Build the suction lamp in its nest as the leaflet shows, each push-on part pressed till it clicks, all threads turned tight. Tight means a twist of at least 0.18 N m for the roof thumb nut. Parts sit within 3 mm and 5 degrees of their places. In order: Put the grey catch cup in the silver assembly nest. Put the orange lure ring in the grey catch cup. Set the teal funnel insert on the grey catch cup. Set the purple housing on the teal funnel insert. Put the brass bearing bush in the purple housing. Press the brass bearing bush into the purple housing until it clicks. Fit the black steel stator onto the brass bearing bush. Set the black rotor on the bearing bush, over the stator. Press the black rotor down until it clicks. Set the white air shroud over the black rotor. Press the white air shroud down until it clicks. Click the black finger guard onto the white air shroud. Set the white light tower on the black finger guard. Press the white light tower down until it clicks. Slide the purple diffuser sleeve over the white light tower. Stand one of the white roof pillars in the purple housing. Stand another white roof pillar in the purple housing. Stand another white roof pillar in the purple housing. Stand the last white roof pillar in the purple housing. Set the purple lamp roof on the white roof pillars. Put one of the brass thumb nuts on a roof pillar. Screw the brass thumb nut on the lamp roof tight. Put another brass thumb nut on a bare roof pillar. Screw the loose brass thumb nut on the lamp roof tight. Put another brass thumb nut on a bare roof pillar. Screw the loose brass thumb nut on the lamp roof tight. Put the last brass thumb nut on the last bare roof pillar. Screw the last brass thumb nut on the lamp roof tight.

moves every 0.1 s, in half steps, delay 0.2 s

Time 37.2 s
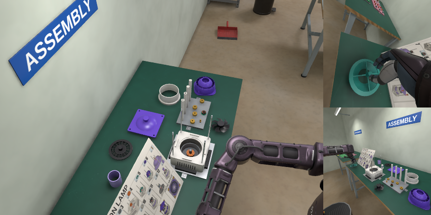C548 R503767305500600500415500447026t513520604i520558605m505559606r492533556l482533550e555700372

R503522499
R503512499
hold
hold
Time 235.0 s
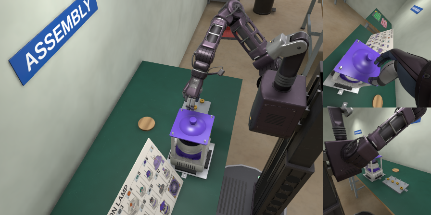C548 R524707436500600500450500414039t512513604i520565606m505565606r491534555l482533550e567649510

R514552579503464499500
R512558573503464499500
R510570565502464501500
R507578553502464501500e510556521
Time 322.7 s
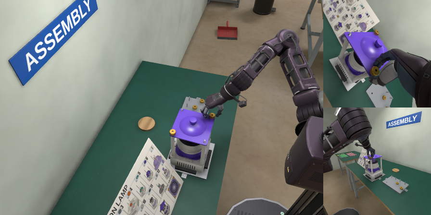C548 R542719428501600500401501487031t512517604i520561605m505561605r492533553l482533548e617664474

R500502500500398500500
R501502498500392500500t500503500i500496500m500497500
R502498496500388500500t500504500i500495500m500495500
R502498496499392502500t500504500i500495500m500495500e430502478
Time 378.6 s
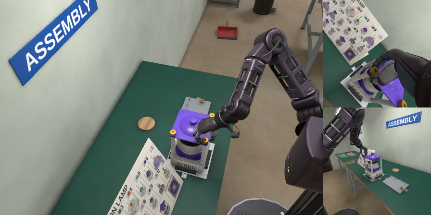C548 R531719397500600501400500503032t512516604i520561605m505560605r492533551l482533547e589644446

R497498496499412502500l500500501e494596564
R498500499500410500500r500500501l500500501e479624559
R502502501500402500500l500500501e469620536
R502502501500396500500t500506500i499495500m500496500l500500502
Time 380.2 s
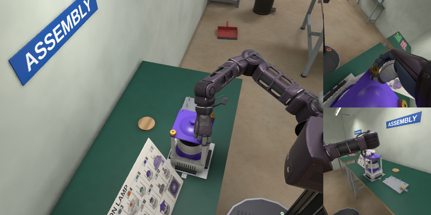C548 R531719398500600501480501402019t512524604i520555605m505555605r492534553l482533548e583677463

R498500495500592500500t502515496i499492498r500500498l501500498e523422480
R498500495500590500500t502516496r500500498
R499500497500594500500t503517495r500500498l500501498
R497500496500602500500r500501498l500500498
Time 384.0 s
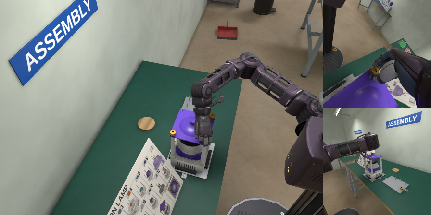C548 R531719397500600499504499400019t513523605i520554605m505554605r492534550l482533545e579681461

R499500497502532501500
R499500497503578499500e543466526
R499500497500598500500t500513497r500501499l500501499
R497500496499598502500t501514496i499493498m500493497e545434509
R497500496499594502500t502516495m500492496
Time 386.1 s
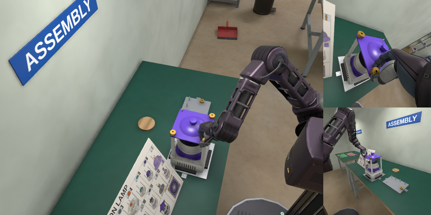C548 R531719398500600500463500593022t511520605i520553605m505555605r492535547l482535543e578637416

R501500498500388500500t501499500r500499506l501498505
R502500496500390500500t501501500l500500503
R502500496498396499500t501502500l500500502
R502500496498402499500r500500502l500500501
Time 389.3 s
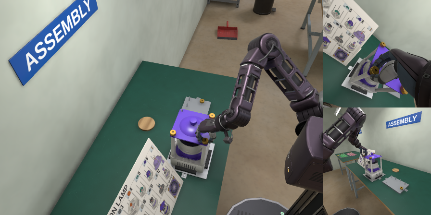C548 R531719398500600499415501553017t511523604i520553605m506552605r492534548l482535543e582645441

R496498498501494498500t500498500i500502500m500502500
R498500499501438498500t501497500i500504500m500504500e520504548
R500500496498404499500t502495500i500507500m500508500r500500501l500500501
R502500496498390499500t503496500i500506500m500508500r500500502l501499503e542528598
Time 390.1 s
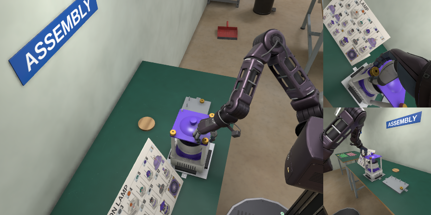C548 R531719397500600500400500496033t512516605i520561605m506562606r492534552l482533546e588645446

R499498497500416500500r499500502l501500501e502572555
R499498497500414500500l500500501e485610560
R500500500500410500500l500500501e471626544
R502502501500402500500t500505500i500496500m500494500l500500503
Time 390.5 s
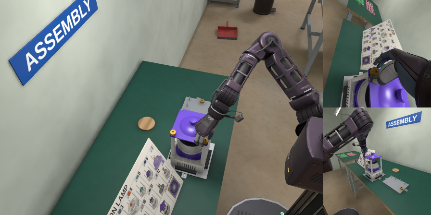C548 R531719397500600501423501436031t512517605i520561605m506561606r492533554l482533547e591656459

R503502499500394500500
R503500495500400500500t500505500i500496500m500494500
R501498494497438501500t500505500i500496500m500494500
R502498496t500499500i500496500m500494500
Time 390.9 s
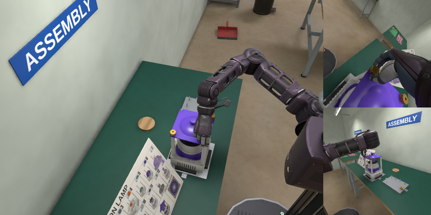C548 R531719397500600500486500401023t513521605i520557605m506556606r491534555l482533550e583678463

R503500499502496501500i500496500m500494499
Rt500504499i499500500m500498499
R501500498t501510498i499498499m499495498r500500499l500500499
R503500499500510500500t501516496i499495498m499493496r500500498l501500498
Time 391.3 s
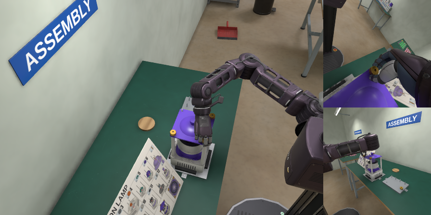C548 R531719397500600500505500400020t512520605i520554605m506552606r491534555l482533550e579681461

R501500498500540500500t502522493i499490497m499489495r500500497
R502500496502570501500t503523492i499489496m500488494l501500498e539468524
R502498496502584501500t502516495i499493498m500491496r500500498l501500498
R502498496500586500500t503517495i498493498r500500498
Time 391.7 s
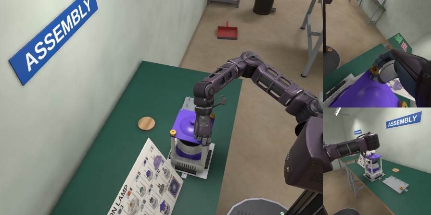C548 R531719397500600500485500401017t512523604i520554605m505552605r491533553l482533548e581680462

R500498496500586500500t504519494i498492498m499490496r500500498l500500498e531440500
R500498496500588500500t504522493i498491497m499489495r500500498l500500498
R501498494500586500500t504523492i498490497r500500498
R500498496500584500500r500501498l500501498
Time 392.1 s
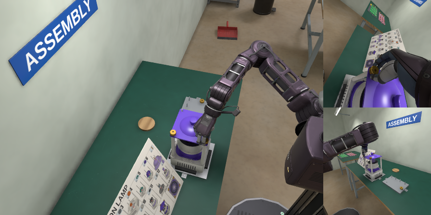C548 R531719397501600501429501430017t512523604i520553605m505551605r492533551l482533546e589669465

R500498496500586500500r500501498
R498498495501586503500
R498498495502586501500e464462443
R498498495502578501500e467456436
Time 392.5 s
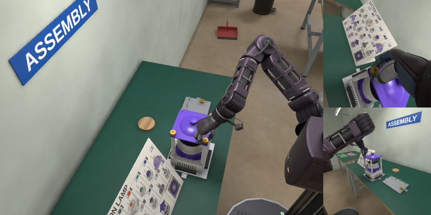C548 R531719397501600500401501485017t510523604i519553605m505551605r492534548l482534544e588659459

R497498496502546501500
R497498496502516501500t509523492i499492497r500501499l500501499
hold
Rt511524492m499488495r500501499
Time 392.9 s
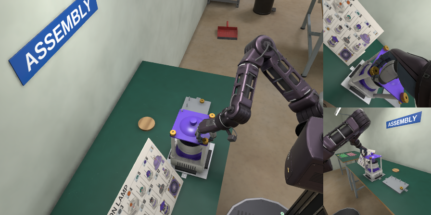C548 R531719397500600500404500529016t507523604i519552605m505552605r492534548l482534544e582652448

R497498496501508498500e500488487
R498498495501534498500e494460450
R498498495500554500500t511524492r500501500e490444423
R496498494502542501500
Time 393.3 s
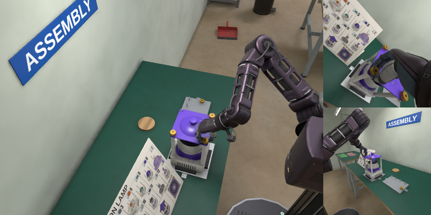C548 R531719397500600500406500534016t508523604i520552605m504552605r492535547l482535543e582651447

hold
Rt513524491
hold
hold
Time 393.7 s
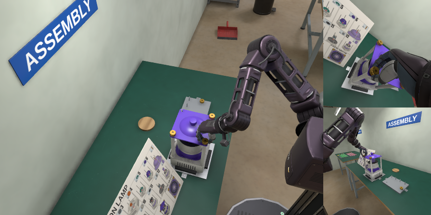C548 R531719397500600500416500554016t507523604i520552604m504552606r492536547l482535543e580644437

R496498494500532500500e498476452
R496498494500558500500
R497498492500544500500t514524491e490486450
R496498496501518498500
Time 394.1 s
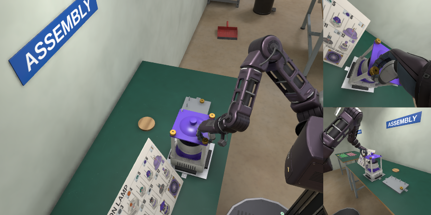C548 R531719398500600500425500566016t508523604i520552604m504552606r492536547l482535543e580642433

R498498499
Rt516524491m500487494
hold
R496500494500504500500
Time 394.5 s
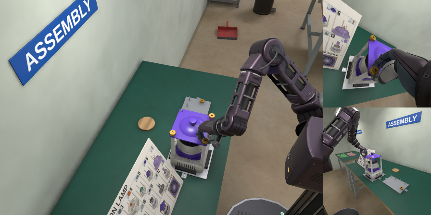C548 R531719397500600500434500575016t508524604i520552605m504552606r492536547l482535543e579640427

R496500496500530500500i497489496m500491496e497488462
R496500496501554498500e492482431
R495500493500546500500
Ri498487496m501498499
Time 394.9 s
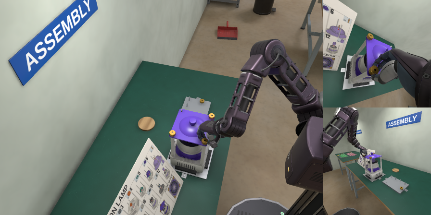C548 R531719398500600500445500584014t510524604i520554605m504548604r492536547l482535543e579639424

Rt511520492i498484495m501503502
R494502499
hold
hold
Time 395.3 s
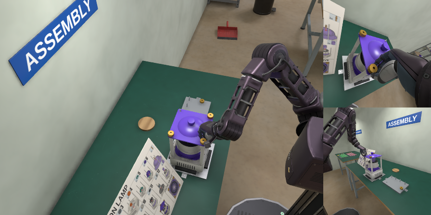C548 R531719397499600500458500591010t512527603i520555605m505543603r492536547l482535543e578637418

R494498495
R493492496
R493488496
R496484494
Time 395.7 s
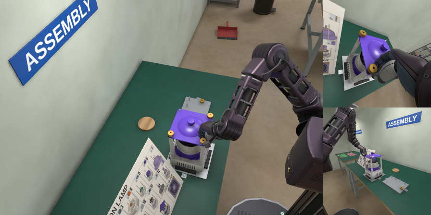C548 R531718397499600500458500591010t512527603i520556606m505544603r492536547l482535543e578637418

R499480493i498482493m500500499e512488490
R501476494t509516494i498483494m500496497e516484486
R502480492e512488490
Rt503513495i498486495m500494498
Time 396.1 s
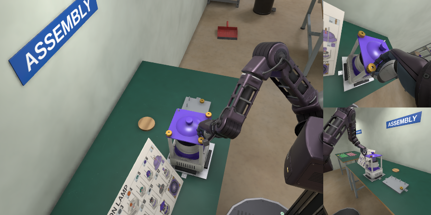C548 R530716398500600500458500591008t516530603i520556606m505545603r492536547l482535543e579636418

R497500496501500498500t496510496i500496499
R496500496
Rt494489504i501502503m500503505r500498508l501498507
Ri501501502
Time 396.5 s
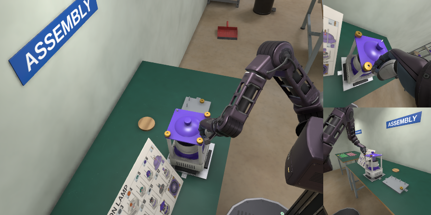C548 R531714397500600500458500591000t518538601i519546603m505539601r492536547l482535543e581634417

Ri501500501l500499506
Ri501498501
hold
Ri501498501
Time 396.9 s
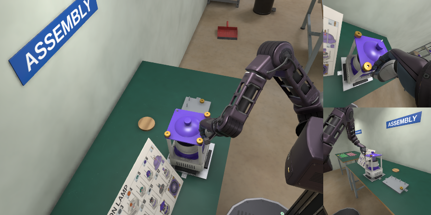C548 R531714397500600500459500591003t513528604i519544604m505542606r492534555l482533550e581634417

Rt500510498i500500499m500496498
Rt501518494i499497498m499492496r500500498l500500498
Rt502523490i498494496m499490494l501500498
R498500495t502515494i499495498m499494496r500500497
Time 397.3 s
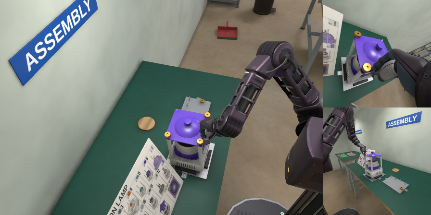C548 R531714397500600500458500591000t513532604i519541604m505540605r492534555l482533550e581634417

Rt501504499i500499500m501499499l501501498
Rt500499501i501501501m501502501r500500498
R496492494t500496501i501504501m501503502l500500499
R496476494500496500500t499490501i502512502m501513502r500500501l500500501
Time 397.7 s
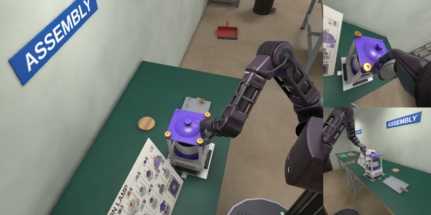C548 R531714397500600500458500591000t513535603i519542604m504538604r492534552l483534547e581634417

R496448494498488499500t499481501i501520501m501523501l500499502
R499420497499476497500t500481501i500520500m501523500r500500502l500499502e548470515
R503402499499468497500r500500502l500499502e563462514
R504394497499464497500e557472524
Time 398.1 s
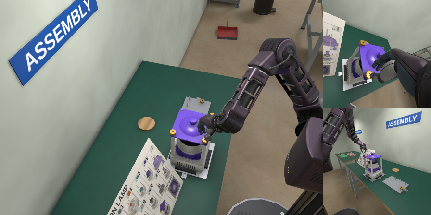C548 R530706397500600500453500588022t512522605i521557606m505556606r492534553l482533548e584633418

R498396499499462497500r500500502l500500501e545484536
R492404507499462497500e539488529
R487414513500462496500e534490522
R482424518501464498500e522498522
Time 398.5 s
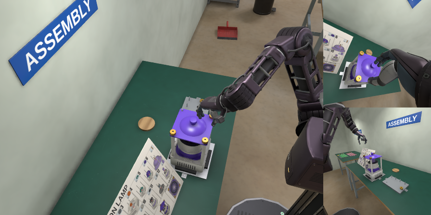C548 R530684397502600499431502572041t513513605i520566605m506566605r492534555l482532550e595627423

R478434522501464498500e514502521
R471442530499462497500e504508522
R467450535499462497500
R463464537501464498500
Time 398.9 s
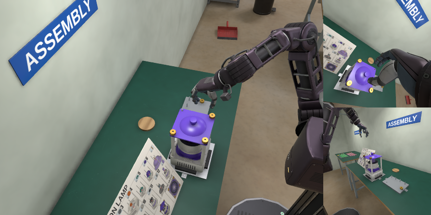C548 R526668402504600500414504551041t513512605i520566605m506566605r492534555l482533550e601626428

R466480537501464498500
R471498530499462497500
R478518522498462499500
R483538516500464500500
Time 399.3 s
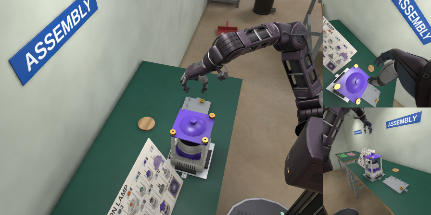C548 R519661411506600501403506525041t513512605i520566605m506566605r492534555l482533550e598630435

R487556512501464498500e489532539
R490576506499462497500e490538542
R495592502499462497500e486550549
R500602500499464497500e483558552
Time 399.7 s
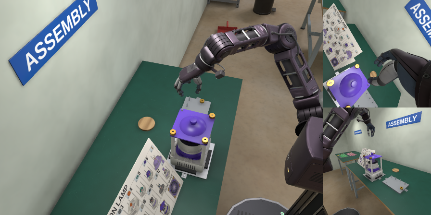C548 R515671415507600502400507497041t513512605i520566605m506566605r492534555l482533550e594638443

R501604498499464497500e484558546
R502604496499464497500e484558537
R502588496499470497500e486550529
R502560496500480500500
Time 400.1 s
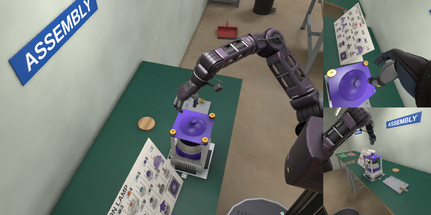C548 R514693415508600504405509470041t513512605i520566605m506566605r492534555l482533550e591649454

R502534496500488500500
R502512496
hold
R502498496500500500500
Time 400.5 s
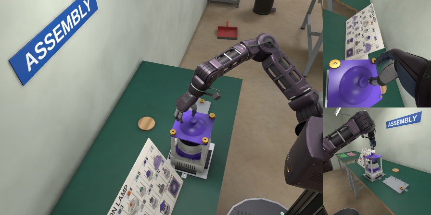C548 R515705415509600505410510457041t513512605i520566605m506566605r492534555l482533550e589657458

hold
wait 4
R504486506t500501500i500499500m500499500
R509478518
R519496547499498502500
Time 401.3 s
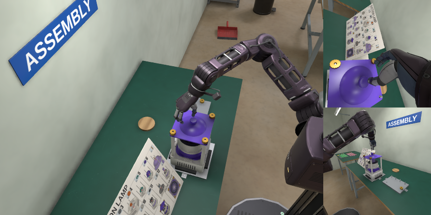C548 R515704415509600504410510457041t513512605i520566605m506566605r492534555l482533550e588657458

R528520577499496502500
R534536593499496502500e555538550
R533540595498496504500e557540547
R533540590e555544541
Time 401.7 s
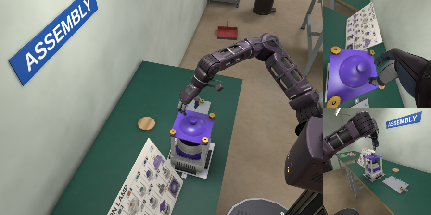C548 R519705428508600504411509455039t513513605i520565605m506565605r492534555l482533550e595661464

R533542590499496502500e552542535
R532542592499496502500
R532540592499496502500
R533542590499496502500
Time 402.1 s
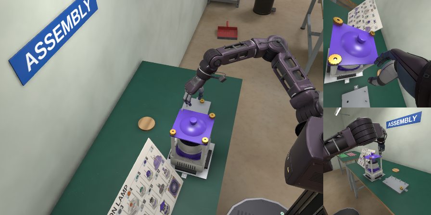C548 R526715448505600502412506452039t513513605i520565605m506565605r492534555l482533550e607670473

R533542590
R532540592501498503500
R532540592501496503500
R533542590499496502500e515520505
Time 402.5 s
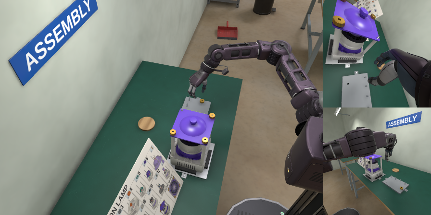C548 R533724469504600501413504450039t513513605i520565605m506565605r492534555l482533550e616679478

R531546590499496502500
R528554586
R526566576501498503500
R522580563501498503500
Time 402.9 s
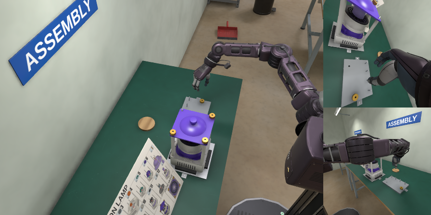C548 R540734489502600500415502448039t513513605i520565605m506565605r492534555l482533550e619685479

R517590547499498502500
R511596528
R506596514
R503574504
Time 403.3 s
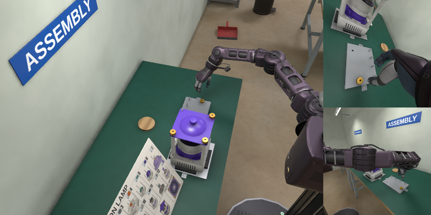C548 R545752502500600499415500447039t513513605i520565605m506565605r492534555l482533550e616693479

R503548499502500501500
R501524498
hold
hold
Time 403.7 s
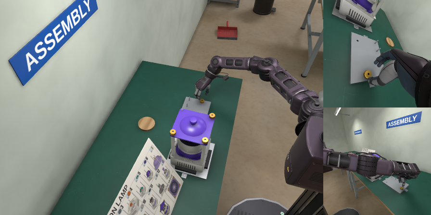C548 R545767503500600500415500447039t513513605i520565605m506565605r492534555l482533550e611702478

hold
hold
R502508496
R504518497
R503526499
